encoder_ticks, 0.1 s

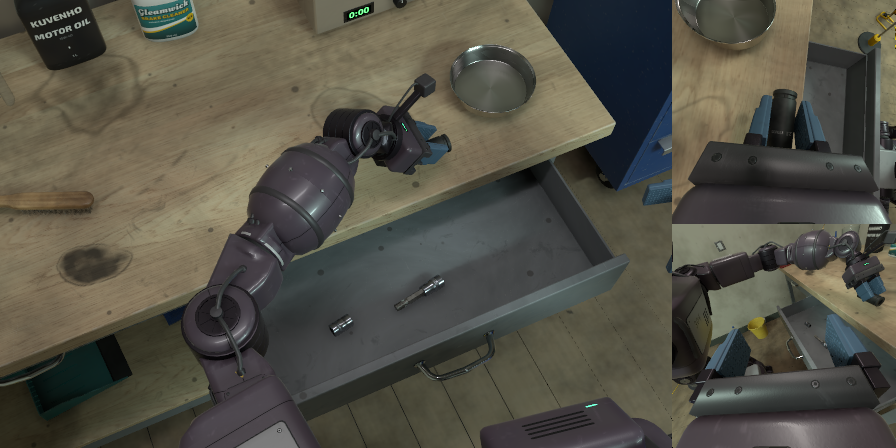R joints 14 52 46 134 -47 67 -30, 451 -323 1132, 30 95 -7, 95 -31 -8, 94. L joints 107 30 -71 64 -61 50 -46, 776 -153 986, 0 -77 -64, -100 -1 1, 30. Torso joints 140. Camera 163 236 2067, 44 -16 -88, -39 -92 -3
2207,2641,2569,3572,1512,2814,1703,94,3264,2387,1235,2776,1351,2612,1530,30,140

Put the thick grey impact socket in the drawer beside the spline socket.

2207,2641,2569,3572,1511,2813,1703,94,3268,2391,1235,2786,1350,2611,1538,0,140
